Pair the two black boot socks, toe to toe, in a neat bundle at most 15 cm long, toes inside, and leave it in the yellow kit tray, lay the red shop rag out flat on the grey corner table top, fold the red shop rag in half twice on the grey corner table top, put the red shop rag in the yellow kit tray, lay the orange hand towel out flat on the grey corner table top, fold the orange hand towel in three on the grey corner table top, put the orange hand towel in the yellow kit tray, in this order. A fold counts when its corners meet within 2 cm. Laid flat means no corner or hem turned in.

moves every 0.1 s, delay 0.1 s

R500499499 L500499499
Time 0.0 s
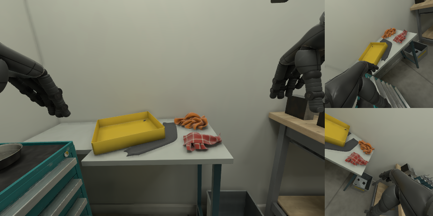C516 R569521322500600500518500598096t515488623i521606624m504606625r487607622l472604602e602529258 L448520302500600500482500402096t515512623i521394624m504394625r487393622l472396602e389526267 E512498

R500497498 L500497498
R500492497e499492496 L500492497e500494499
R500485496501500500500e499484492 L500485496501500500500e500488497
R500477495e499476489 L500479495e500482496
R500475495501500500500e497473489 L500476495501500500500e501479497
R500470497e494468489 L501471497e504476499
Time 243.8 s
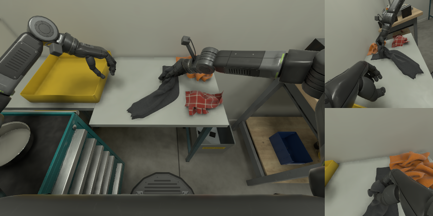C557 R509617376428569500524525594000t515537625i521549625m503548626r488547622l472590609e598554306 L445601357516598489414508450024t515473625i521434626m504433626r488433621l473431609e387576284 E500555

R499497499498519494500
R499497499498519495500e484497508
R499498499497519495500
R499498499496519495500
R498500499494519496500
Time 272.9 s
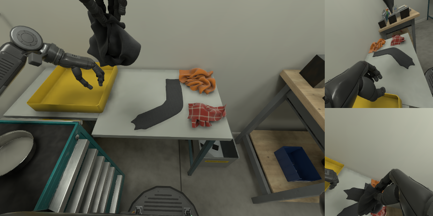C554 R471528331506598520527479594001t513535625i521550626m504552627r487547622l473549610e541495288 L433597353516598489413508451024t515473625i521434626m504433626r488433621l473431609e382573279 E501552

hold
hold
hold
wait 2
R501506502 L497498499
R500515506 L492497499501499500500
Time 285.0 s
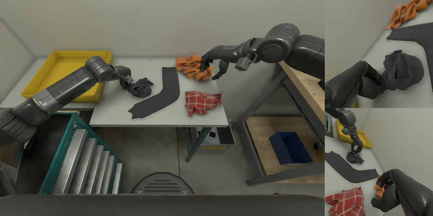C557 R547594353489598513434483573039t515520624i521574625m504573625r488574622l473576609e628552278 L457631370495600508466506406004t515466625i521448626m504446625r488442622l472440609e396589287 E500555

Lt501493499m500506499r500505500l500506500
Lt501492498i500504499m500503499r500508500l500507500
Lt502485495i499507497m500505497
Lt502480493i499510496m501506497
hold
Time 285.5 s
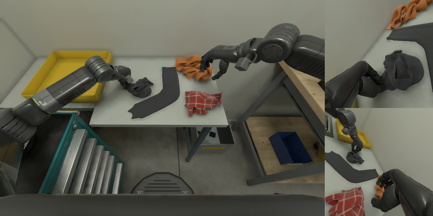C557 R547594353489598513434483573039t515520624i521574625m504573625r488574622l473576609e628552278 L457631370495600508466506406001t514466625i521450625m504450626r488452622l472450610e396589287 E500555

hold
hold
L498497499
L496491499
L494481499
L492471499
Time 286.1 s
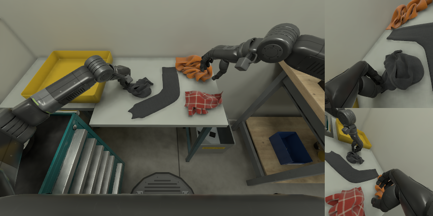C557 R547594352489599513434483573039t515520624i521574625m504573625r488574622l473576609e628552278 L457630370495600508466505406000t514464625i522451625m504451626r488453622l472451610e396588287 E500555

L494461499501499499500
L496456500501497498500e494482506
L501449501502496496500
L505445502502494495500
L508442503503493494500
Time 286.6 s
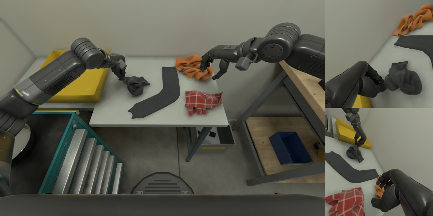C557 R547594352489599513434483573039t515520624i521574625m504573625r488574622l473576609e628552278 L455612370497600509469508405000t514463625i522451625m504453625r488453622l472451610e393581289 E500555

L509441503504493494500
L509441502504493495500
L508440502503493495500
L508441503503493495500e510476516
L509441504504493494500e513474517
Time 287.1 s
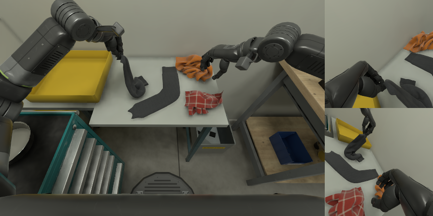C557 R547594352489599513434483573039t515520624i521574625m504573625r488574622l473576609e628551277 L459584372505599515481515403000t514463625i522451625m504453625r488453622l472451610e396572295 E500555

L512442505505492494500e515474517
L515444506505492495500
L518446509506491496500
L521447511507491497500
L524447513507490497500
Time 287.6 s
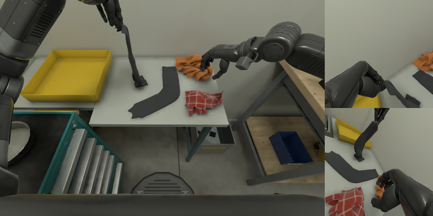C557 R547593352489599513434483573039t515520624i521574625m504573625r488574622l473576609e628551277 L465557376511597523495524403000t513463624i522451625m504453625r488453622l472451610e404560303 E500555

L525448513507490497500
L524451513507491497500
L521454511507492497500
L516463509506493498500
L510474505505495499500t504485495
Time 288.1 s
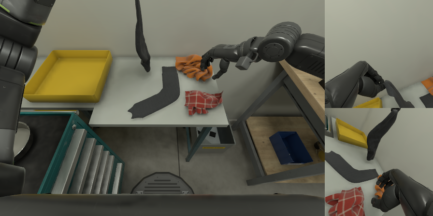C557 R547593352489599513434483573039t515520624i521574625m504573625r488574622l473576609e628551277 L476534383511593535511534407000t513461624i522450625m505454624r488453622l472451610e419546311 E500555

L505487502
hold
hold
hold
L499499499500500499500
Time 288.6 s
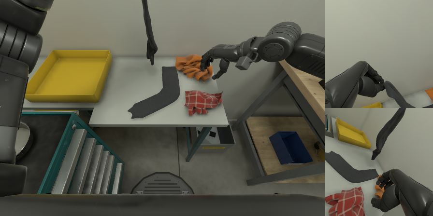C557 R547593352489599513434483573039t515520624i521574625m504573625r488574622l473576609e628551277 L480527385510591539516537409000t512461624i522450625m504454624r488453622l472451610e424541312 E500555

Le498498500
hold
hold
hold
hold
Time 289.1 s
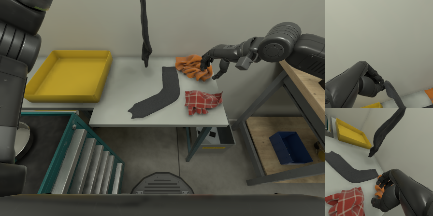C557 R547594352488598513434483573039t515520624i521574625m504573625r488574622l473576609e628551277 L480527385511591539516537409000t512461624i522450625m504454624r488453622l472451610e424541312 E500555

hold
hold
hold
hold
hold
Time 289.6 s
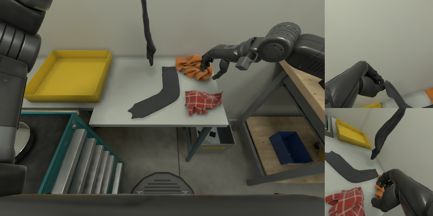C557 R547594352488598513434483573039t515520624i521574625m504573625r488574622l473576609e628551277 L480527385511591539516537409000t512461624i522450625m504454624r488453622l472451610e424541312 E500555

hold
hold
hold
hold
hold
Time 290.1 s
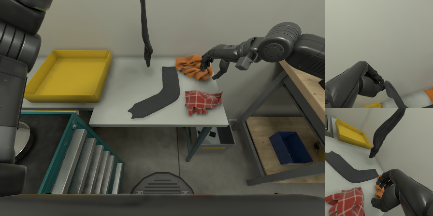C557 R547594352488598513434483573039t515520624i521574625m504573625r488574622l473576609e628551277 L480527385511591539516537409000t512461624i522450625m504454624r488453622l472451610e424541312 E500555

hold
hold
hold
hold
hold
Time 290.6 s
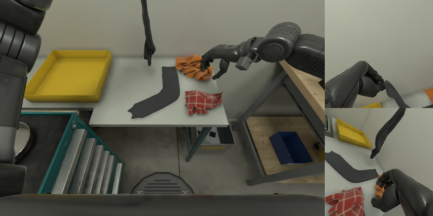C557 R547594352488598513434483573039t515520624i521574625m504573625r488574622l473576609e628551277 L480527385511591539516537409000t512461624i522450625m504454624r488453622l472451610e424541312 E500555

hold
hold
hold
hold
hold
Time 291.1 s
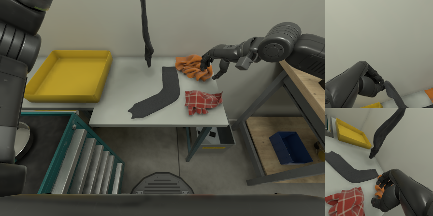C557 R547594352488598513434483573039t515520624i521574625m504573625r488574622l473576609e628551277 L480527385511591539516537409000t512461624i522450625m504454624r488453622l472451610e424541312 E500555

hold
hold
hold
hold
hold
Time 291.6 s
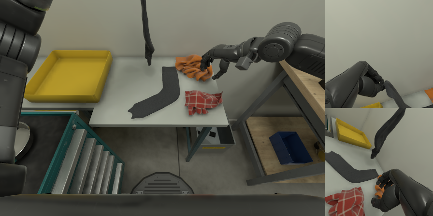C557 R547594352488598513434483573039t515520624i521574625m504573625r488574622l473576609e628551277 L480527385511591539516537409000t512461624i522450625m504454624r488453622l472451610e424541312 E500555

hold
hold
hold
hold
hold
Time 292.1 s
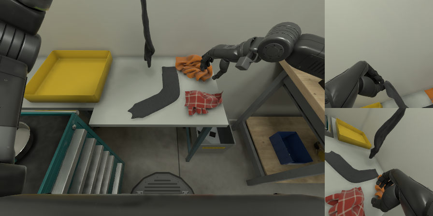C557 R547594352488598513434483573039t515520624i521574625m504573625r488574622l473576609e628551277 L480527385511591539516537409000t512461624i522450625m504454624r488453622l472451610e424541312 E500555

hold
hold
hold
hold
hold
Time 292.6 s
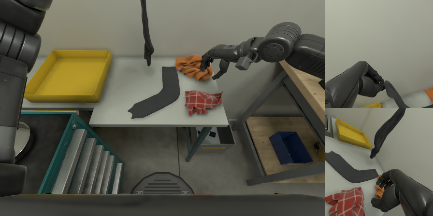C557 R547594352488598513434483573039t515520624i521574625m504573625r488574622l473576609e628551277 L480527385511591539516537409000t512461624i522450625m504454624r488453622l472451610e424541312 E500555

hold
hold
hold
hold
hold
hold
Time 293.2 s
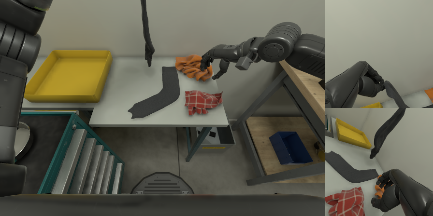C557 R547594352488598513434483573039t515520624i521574625m504573625r488574622l473576609e628551277 L480527385511591539516537409000t512461624i522450625m504454624r488453622l472451610e424541312 E500555

hold
hold
L501499500500499500500
L505500501500497499500
L512502504500494498500
L517504505501492497500
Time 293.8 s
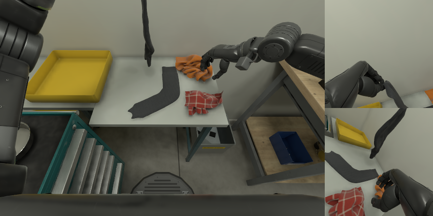C557 R547594352489599513434483573039t515520624i521574625m504573625r488574622l473576609e628551277 L482528386510591539520537409000t512461624i522450625m504454624r488453622l472451610e427541313 E500555

L520504507501491496500
L521504508501491496500
L521505508501490496500
L521505508501490496500
L521505507501490495500
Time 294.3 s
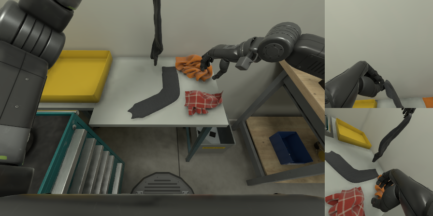C557 R547594352489599513434483573039t515520624i521574625m504573625r488574622l473576609e628551277 L491530390510590542534536413000t512461624i522450625m504454624r488453622l472451610e436540314 E500555

L522504508501491495500
L522505508501490496500
L522505508501490496500e532491498
L522505507501490496500e531488496
L521504507501491495500e530484495
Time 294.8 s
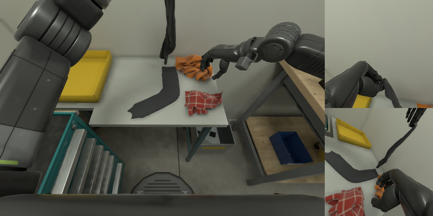C557 R547594352489598513434483573039t515520624i521574625m504573625r488574622l473576609e628552277 L502533394509589544550534420000t512461624i522450625m504454625r488453622l472451610e450538314 E500555

L520504507500491496500e533486492
L518503507501491496500e533485491
L515503505501493497500e528488491
L510502503501495498500e519491492
Le512496496
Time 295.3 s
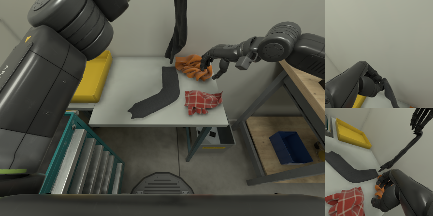C557 R547593352488598513434483573039t515520624i521574625m504573625r488574622l473576609e628551277 L511535398509588546562531428000t512460624i522450625m504453625r488453622l472451610e464531311 E500555

L500499499500499499500
hold
hold
hold
hold
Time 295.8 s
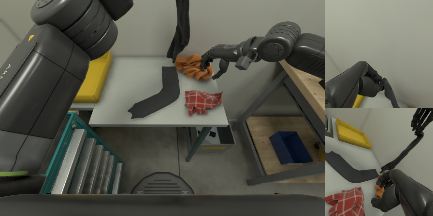C557 R547593352489599513434483573039t515520624i521574625m504573625r488574622l473576609e628551277 L512535398509588546564531429000t512460624i522450625m504453625r488453622l472451610e467530310 E500555

hold
hold
hold
hold
hold
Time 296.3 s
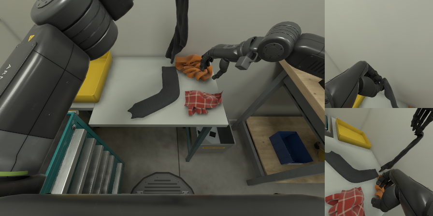C557 R547593352488598513434483573039t515520624i521574625m504573625r488574622l473576609e628551277 L512535398509588546564531429000t512460624i522450625m504453625r488453622l472451610e467530310 E500555

hold
hold
hold
hold
hold
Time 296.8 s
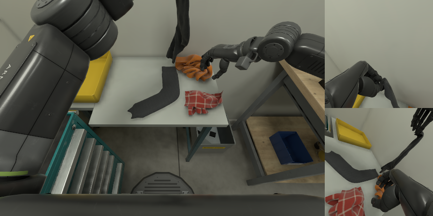C557 R547593352488598513434483573039t515520624i521574625m504573625r488574622l473576609e628551277 L512535398509588546564531429000t512460624i522450625m504453625r488453622l472451610e467530310 E500555

hold
hold
hold
L499501500
L500504503501499501500
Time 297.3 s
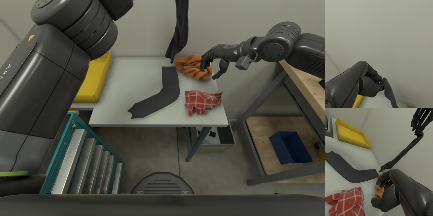C557 R547593352488598513434483573039t515520624i521574625m504573625r488574622l473576609e628551277 L512535398509588546564531429000t512460624i522450625m504453625r488453622l472451610e467530310 E500555

L502510507501498501500e513498496
L504514509502497501500e517499495
L503517509502497501500e516500495
L502519507502497501500e513506497
L500520503501498501500
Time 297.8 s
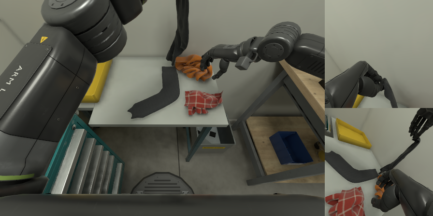C557 R547593352489599513434483573039t515520624i521574625m504573625r488574622l473576609e628551277 L513542403505588548565533432000t512460624i522450625m504453625r488453622l472451610e471530309 E500555

L498521497
L496522490498499500500e484508506
L494522485496499500500e482503506
L494520479495499501500e482504506
L494520476494500501500e482506507
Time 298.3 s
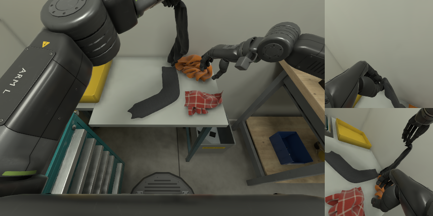C557 R547594352489599513434483573039t515520624i521574625m504573625r488574622l473576609e628551277 L513553400503589546567532433000t512460624i522450625m504453625r488453622l472451610e468534311 E500555

L495519474494500501500
L494520474493500502500e485503504
L494522472493501502500e483500503
L494522471494502502500e482500503
L494522469494503503500e481505503
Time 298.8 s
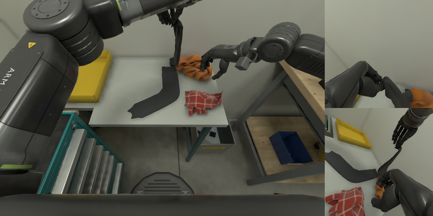C557 R547594352488599513434483573039t515520624i521574625m504573625r488574622l473576609e628551277 L510563388501593537565528430000t512460624i522450625m504453625r488453622l472451610e458536313 E500555

L494522468494504503500e481508503
L494523468494505503500e482510503
L495524468494506503500e481510502
L494524468495508503500e482510503
L494522468495510503500e479507501
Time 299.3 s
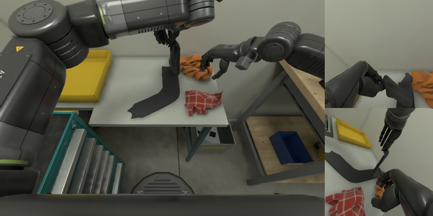C557 R547593352488599513434483573039t515520624i521574625m504573625r488574622l473576609e628551277 L508574373499596529558524422000t512460624i522450625m504453625r488453622l472451610e448539315 E500555

L493522469495510503500e482509501
L494520471495510503500
L495516477496508503500
L497510484498506502500
L498505491499503501500
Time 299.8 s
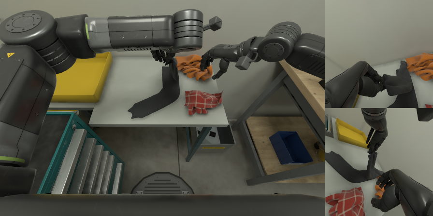C557 R547593352488598513434483573039t515520624i521574625m504573625r488574622l473576609e628551277 L506584360499597523545521413000t512460624i522450625m504453625r488453622l472451610e440543315 E500555

hold
L499499499499500500500
hold
hold
hold
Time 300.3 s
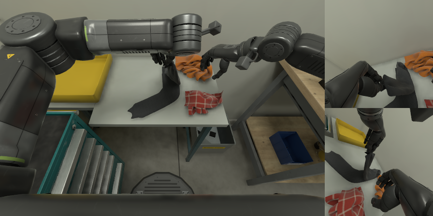C557 R547593352488598513434483573039t515520624i521574625m504573625r488574622l473576609e628551277 L506585359499598522543520412000t512460624i522450625m504453625r488453622l472451610e439544315 E500555

hold
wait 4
L498500495
L498501491501501500500
L497503485501503501500e496494499
L497505479501504502500e496486499
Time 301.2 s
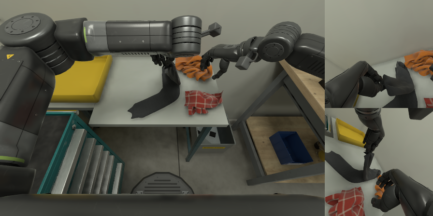C557 R547593352488598513434483573039t515520624i521574625m504573625r488574622l473576609e628551277 L506586357499597522542521412000t512460624i522450625m504453625r488453622l472451610e438544315 E500555

L496506475500504502500e496487498
L496507472500504502500e498489498
L496507473500504502500e498488498
L496507473500504502500e501489498
L497507474500504502500e501493499
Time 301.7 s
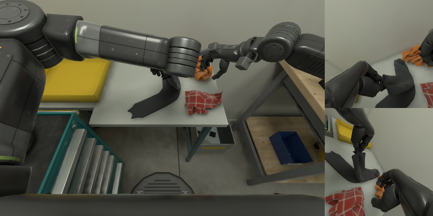C557 R547594352488598513434483573039t515520624i521574625m504573625r488574622l473576609e628552278 L505589346497597524535523409000t512460624i522450625m504453625r488453622l472451610e437539314 E500555

L497506476500504502500e502494499
L497504481500503501500e503490498
L497503486500502501500e503489498
L498501492
hold
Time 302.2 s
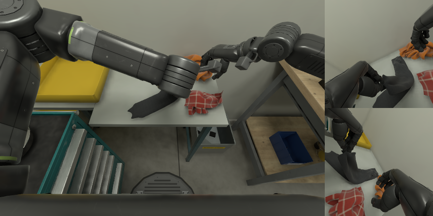C557 R547594352488598513434483573039t515520624i521574625m504573625r488574622l473576609e628552278 L504592337496597524530524408000t512460624i522450625m504453625r488453622l472451610e437534314 E500555

hold
hold
hold
L495501498
L490504498499501500500
L481509498498502501500
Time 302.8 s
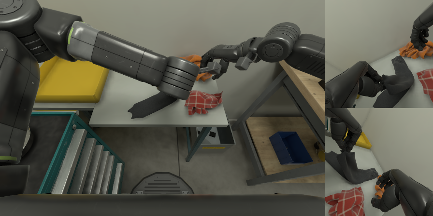C557 R547594352488598513434483573039t515520624i521574625m504573625r488574622l473576609e628552278 L503593336496597524530524408000t512460624i522450625m504453625r488453622l472451610e437534314 E500555

L474513499498502501500
L470516498497502501500
L469518498497502501500
L470520497496503501500e472506493
L473522496496503501500
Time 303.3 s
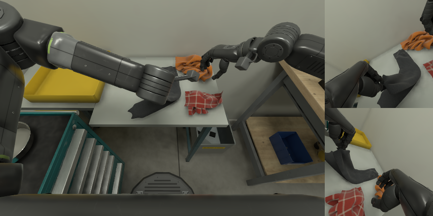C557 R547594352488598513434483573039t515520624i521574625m504573625r488574622l473576609e628552278 L491600336495598520526520406000t512460624i522450625m504453625r488453622l472451610e426537312 E500555

L475523495495502501500
L476524495495501501500
L478524495495501501500
L480524495496501500500
L483522496496501501500
